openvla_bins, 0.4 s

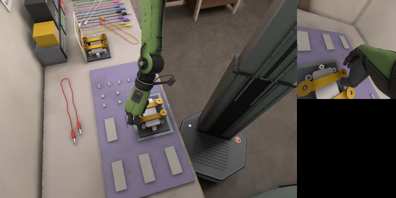R -34 68 702, 0 50 86, -52 74 -43, 37, tips 14 21 124, 24 73 125, 6 72 125, -10 41 66. Base. Camera 728, 1 -51 -86

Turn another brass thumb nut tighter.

127 129 131 128 128 127 97 128 128 128 128 128 128 128 128 128 128 128 128 128 128 128
